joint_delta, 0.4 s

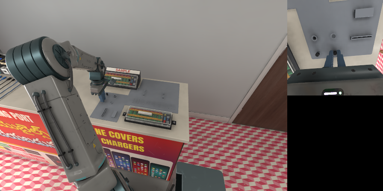R joints 38 31 -32 100 21 54 101, 300 -448 24, 1 1 -100, 0 100 1, 11. Torso joints 563. Base. Head -77 42. Camera -58 69 583, 16 -72 -68, -98 -22 0

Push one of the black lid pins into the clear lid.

R493465482491479541507489 B500500500
